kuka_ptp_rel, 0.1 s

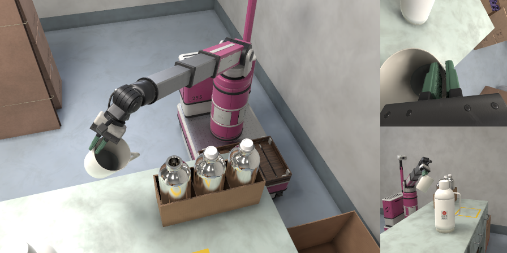R joints 44 113 213 241 -17 -67 155, 656 -760 1185, 32 -68 -66, -43 -73 53, 11. Camera 1358 -646 1997, -65 18 -74, 26 97 0

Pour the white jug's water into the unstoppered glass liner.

PTP_REL {A1 -1.48, A2 0.57, A3 -4.3, A4 -4.4, A5 -3.21, A6 -0.92, A7 -0.18}
GRIP(0.0)
